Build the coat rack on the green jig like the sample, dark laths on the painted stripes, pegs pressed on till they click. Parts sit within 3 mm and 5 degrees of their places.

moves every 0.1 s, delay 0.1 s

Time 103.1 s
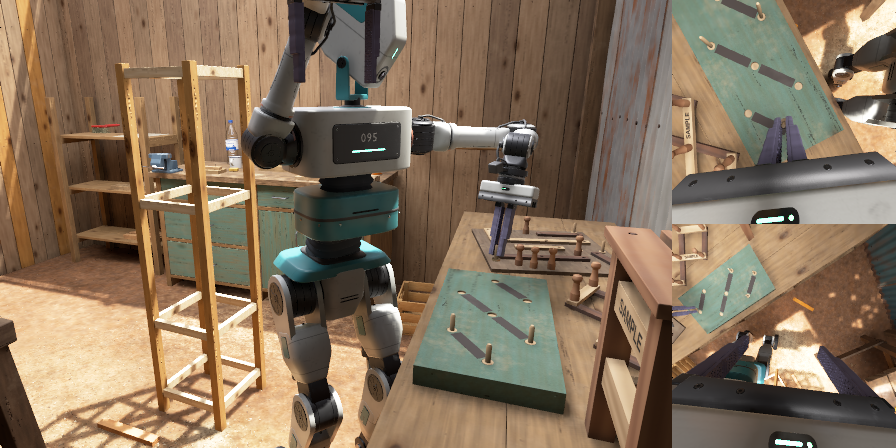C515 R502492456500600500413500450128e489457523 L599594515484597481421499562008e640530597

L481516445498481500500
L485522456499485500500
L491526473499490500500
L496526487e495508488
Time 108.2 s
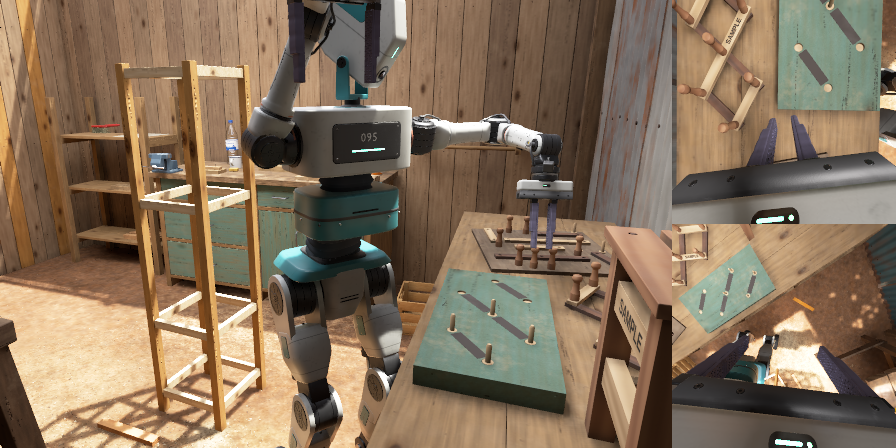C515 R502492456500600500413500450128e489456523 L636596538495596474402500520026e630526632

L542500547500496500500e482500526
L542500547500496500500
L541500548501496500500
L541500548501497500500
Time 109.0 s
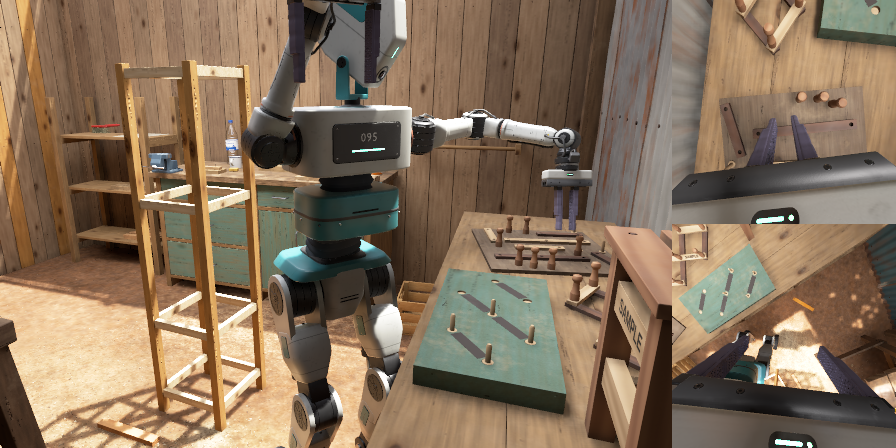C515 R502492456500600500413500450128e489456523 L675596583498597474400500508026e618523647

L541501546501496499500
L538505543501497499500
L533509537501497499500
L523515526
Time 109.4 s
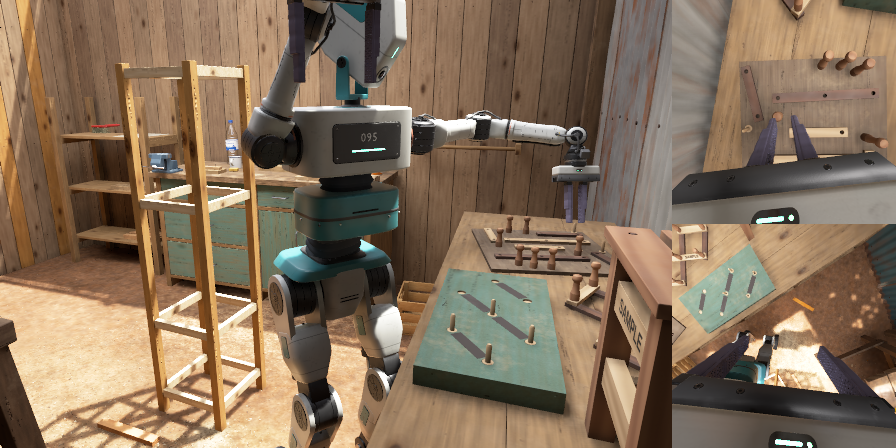C515 R502492456500600500413500450128e489456523 L690596600499596474400500503026e622525644

L514519515
L507514506
L503506501500499500500
L500501500
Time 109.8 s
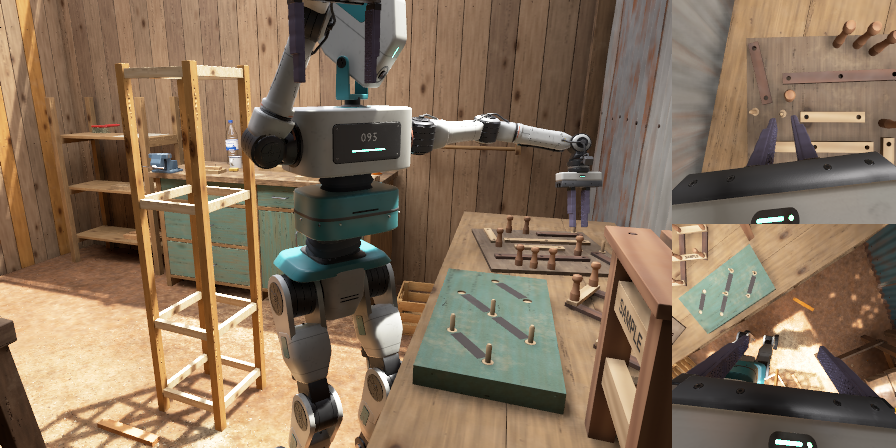C515 R502492456500600500413500450128e489456523 L699603611500597474400500501026e626526639

hold
L500500500
L502510497
L503522493
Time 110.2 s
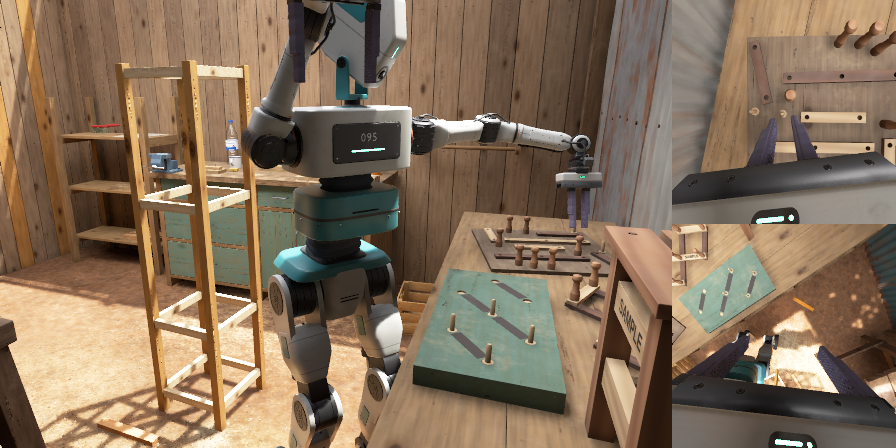C515 R502492456500600500413500450128e489456523 L699603611500597474400500500026e626526639

L503528491
L501528493
L500523494
L500516496
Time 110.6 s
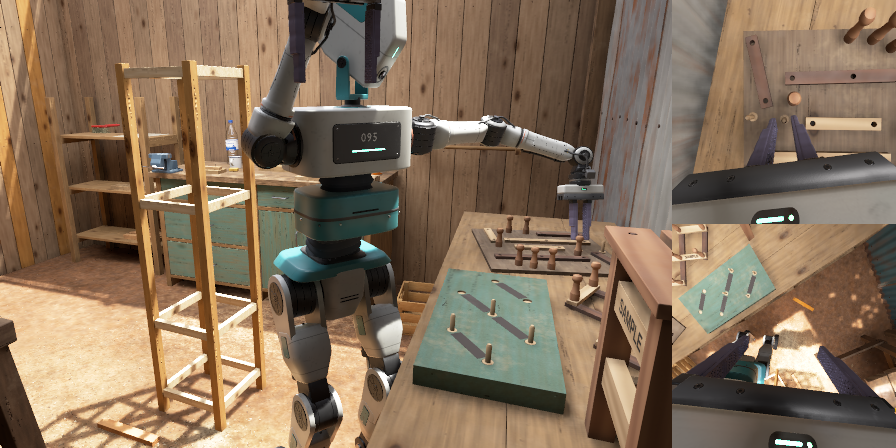C515 R502492456500600500413500450128e489456523 L700614607500597474400499500026e629528634

L501508498
L500503500
hold
L500500500500500499474
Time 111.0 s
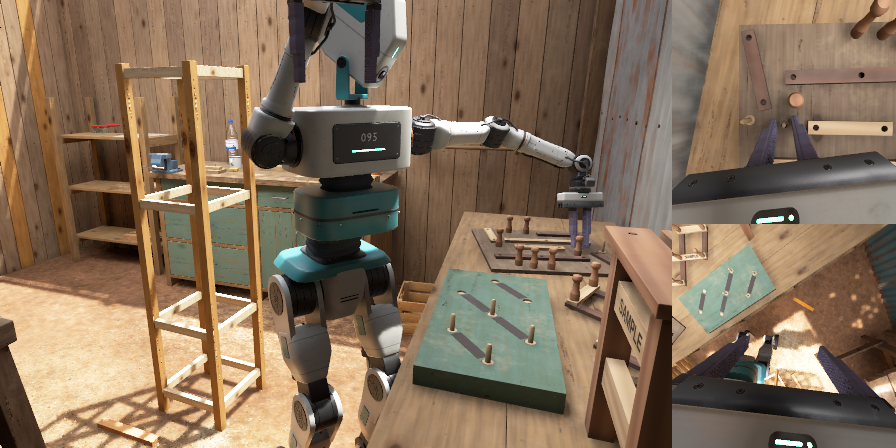C515 R502492456500600500413500450128e489456523 L700619606500597474400500500026e630528632

hold
hold
hold
hold
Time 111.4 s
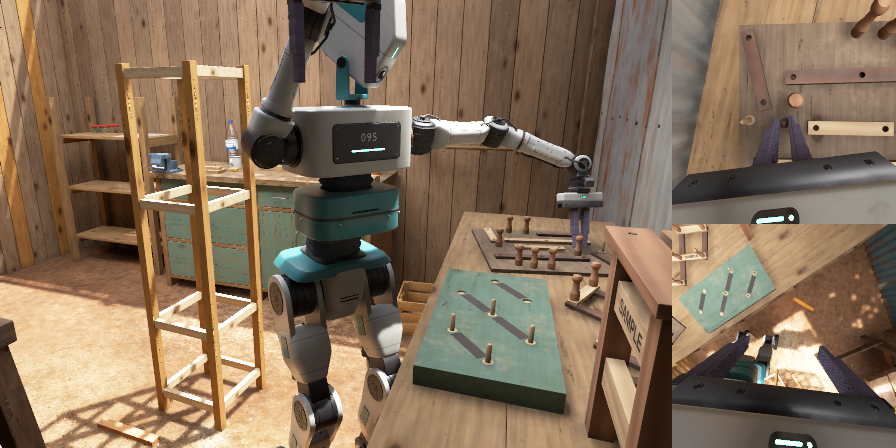C515 R502492456500600500413500450128e489456523 L700619606501597474400501500009e629528633

hold
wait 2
L500486500
L500471499
L499458500
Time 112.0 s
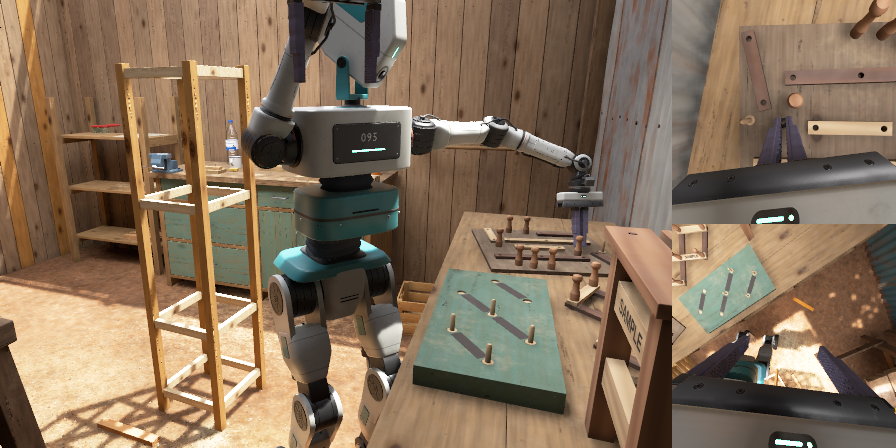C515 R502492456500600500413500450128e489456523 L700617606501597474400501500009e629528634

L496452497500501501500e492497513
L483458484500504501500e489499516
L468469469500506501500e486499519
L458483460500508500500
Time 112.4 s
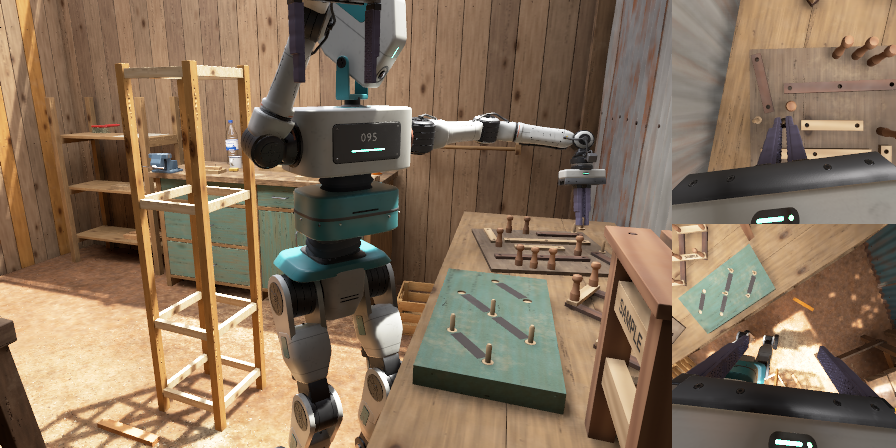C515 R502492456500600500413500450128e489456523 L697598603500597474400500502009e625526640

L454493457500509501500
L452498456500509501500
L451500456499509501500
L450501457499509501500e498503503
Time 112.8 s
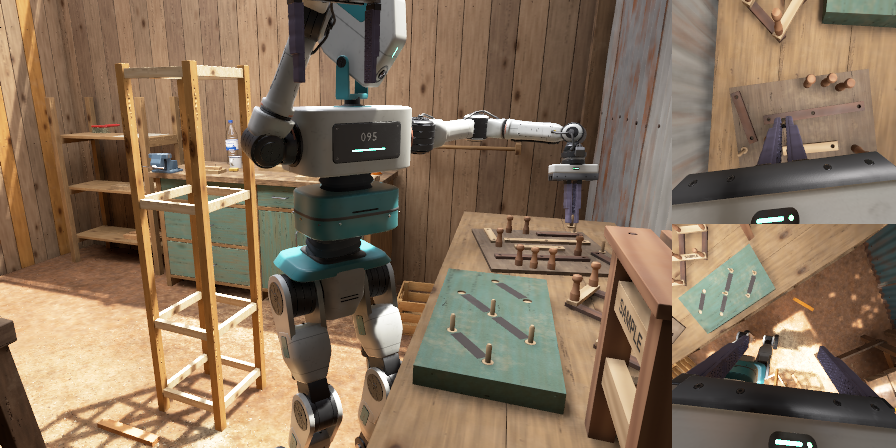C515 R502492456500600500413500450128e489456523 L678593585498597475401501514009e619525646

L449502458499509502500
L449501458499509502500
L448501459500509501500
L448501460500509501500
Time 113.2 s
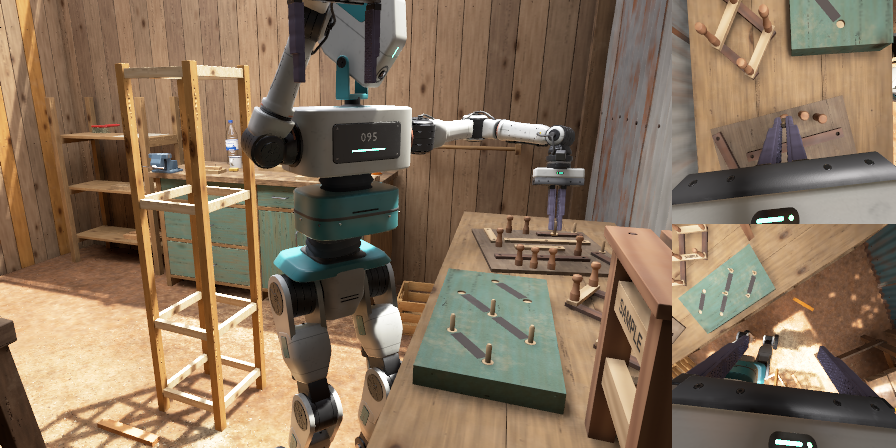C515 R502492456500600500413500450128e489456523 L660593570495597475403501525009e619525646

L448501460499509501500
L448500461499509501500
L447500463500509501500
L447500464500509501500
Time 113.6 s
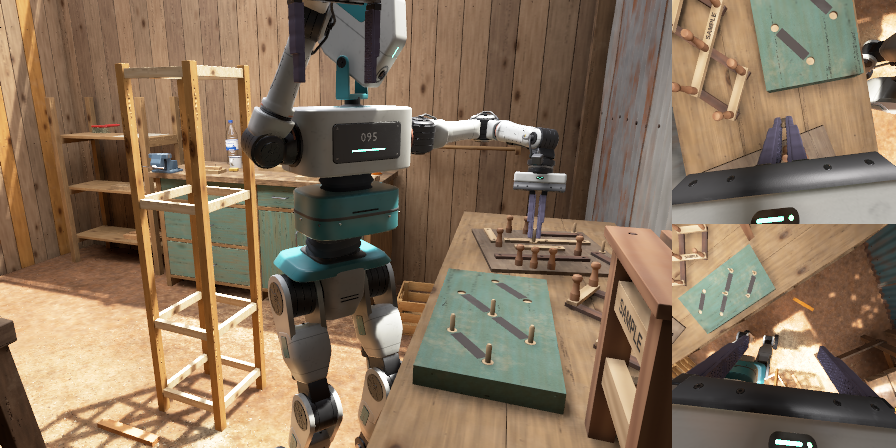C515 R502492456500600500413500450128e489456523 L634593550491597477408501540009e625525639

L447501464500509501500
L447501465499509501500
L447502466499509501500e519506450
L446505467499508500500e516505444
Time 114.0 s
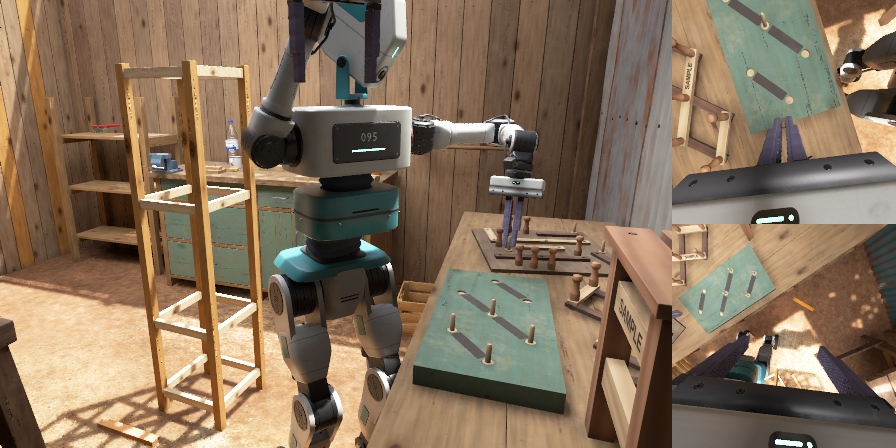C515 R502492456500600500413500450128e489456523 L611593534487597478414500552009e635528622

L447509468500508500500e513506441
L454516473500507501500
L464521479499506501500
L478525488499504501500
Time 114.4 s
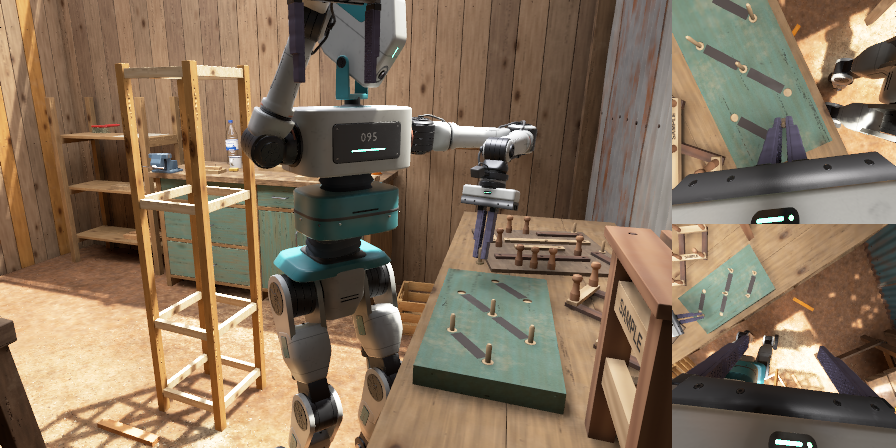C515 R502492456500600500413500450128e489456523 L589598520485597480421500562009e640531597

L490524495
L497515498
hold
L501500500
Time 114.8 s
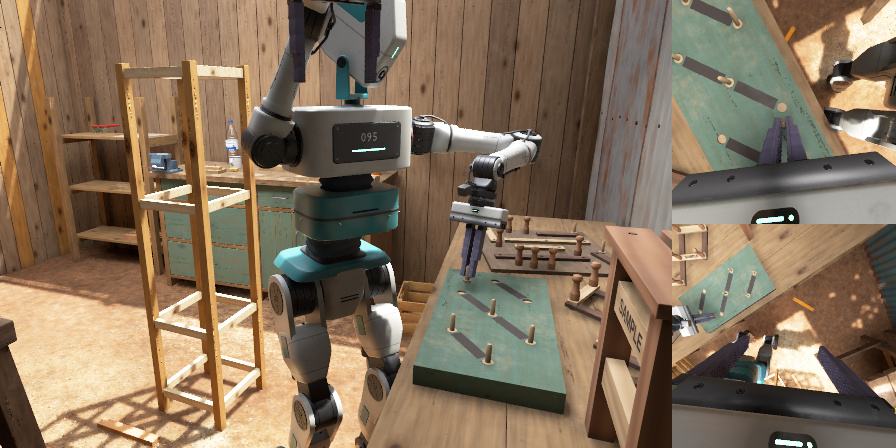C515 R502492456500600500413500450128e489456523 L583607517483597480423500564009e640536590

hold
hold
hold
L495500494503500497500
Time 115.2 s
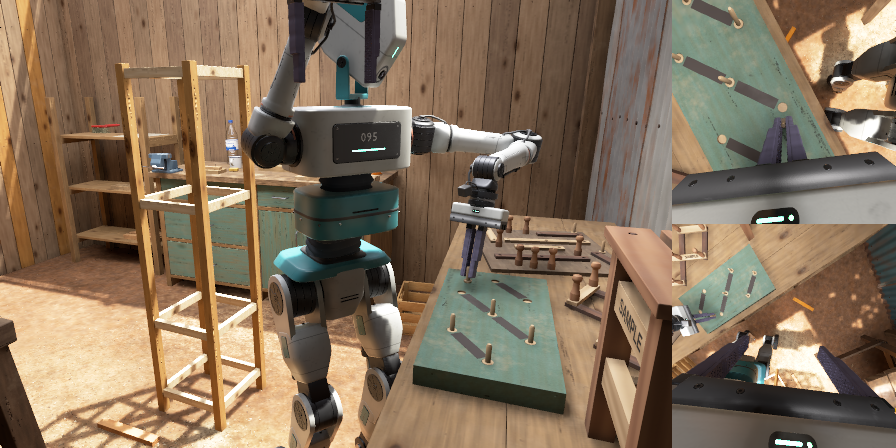C515 R502492456500600500413500450128e489456523 L583607517483597480423500564009e640536590

L491501489506500495500
L489504486507500494500
L490505487506500494500
L494506492
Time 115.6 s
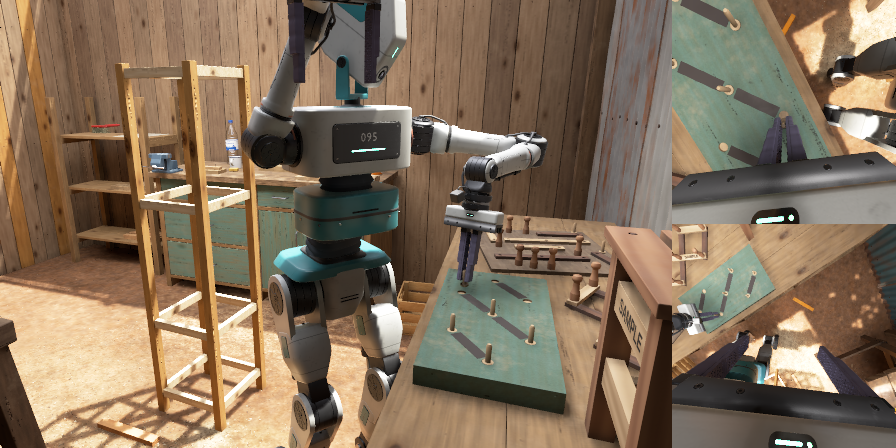C515 R502492456500600500413500450128e489456523 L579608512490599488423500564009e638536577

L498506497
L499507500
L499507500e500499499
L499505499e500500499
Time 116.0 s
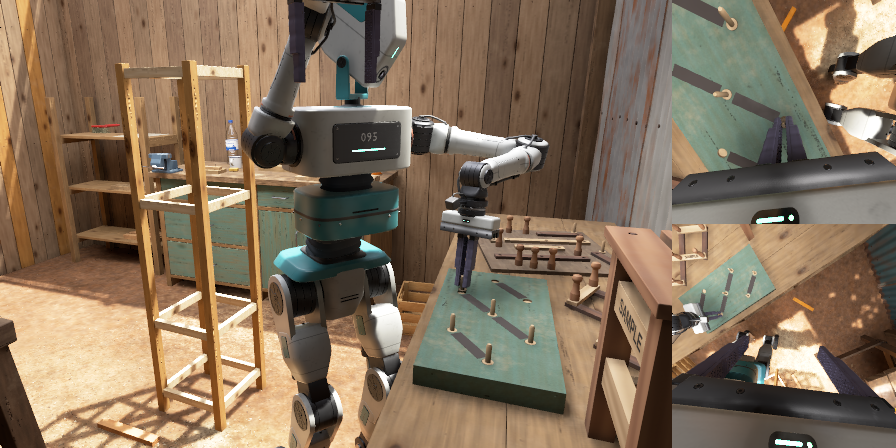C515 R502492456500600500413500450128e489456523 L578611511492599490423500564009e636538571

L498502498498500502500e500502503
L499503499494500505500e505503519
L501503501491500508500
L501502500493500506500
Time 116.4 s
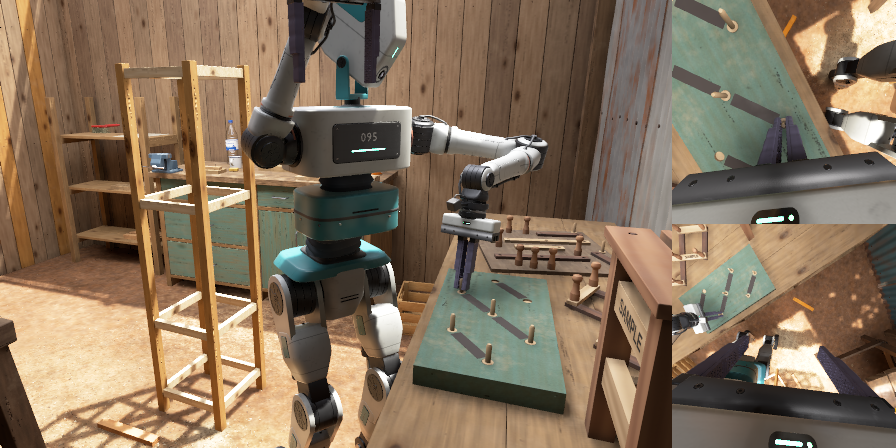C515 R502492456500600500413500450128e489456523 L578612511489598486423500564009e637538574

L501502500
hold
hold
L500500500500500500500
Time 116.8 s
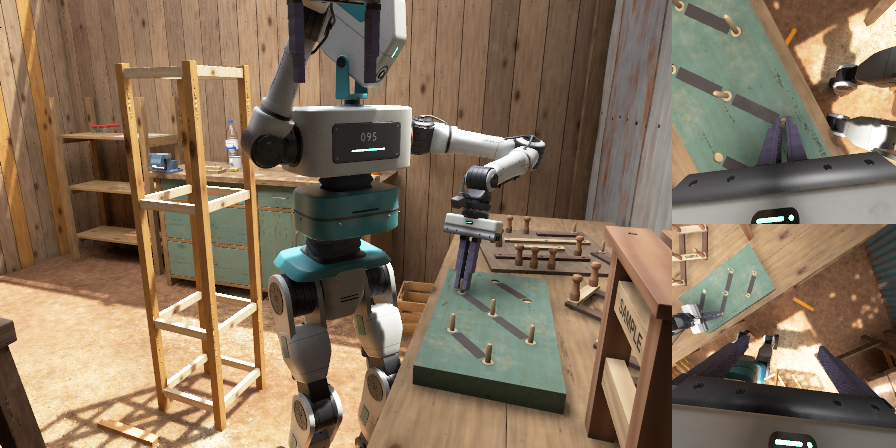C515 R502492456500600500413500450128e489456523 L578612511483597480423500564009e638539581

hold
hold
hold
L500500500500500500517
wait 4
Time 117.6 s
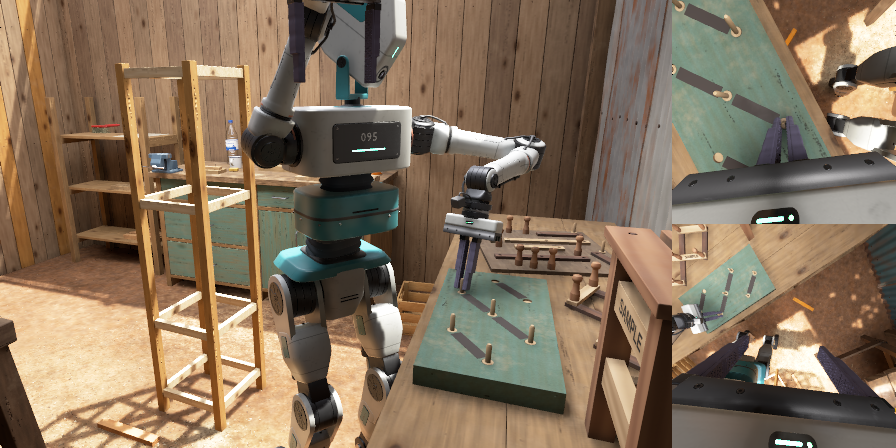C515 R502492456500600500413500450128e489456523 L578612511483597480423500564021e638539581

hold
L500499500
L500489500
L501476500
L512468504500495500500
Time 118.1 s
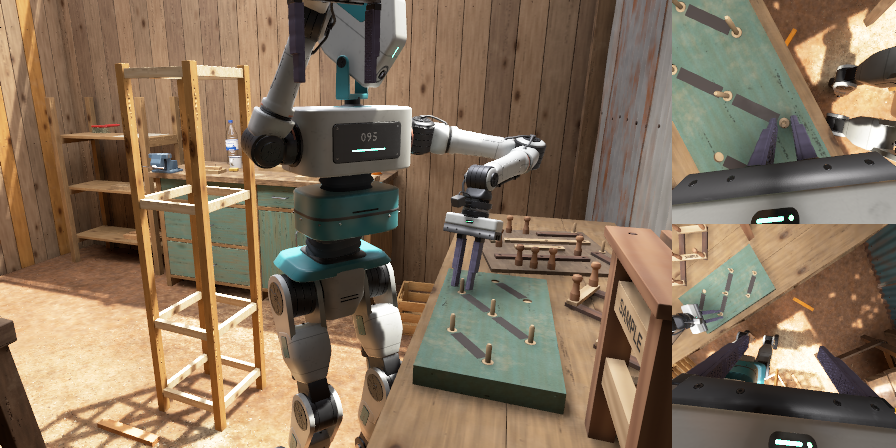C515 R502492456500600500413500450128e489456523 L578610511483597480423500564026e639538581

L525467510500489500500
L540475518499482501500
L552486524498476501500
L558495527498474501500
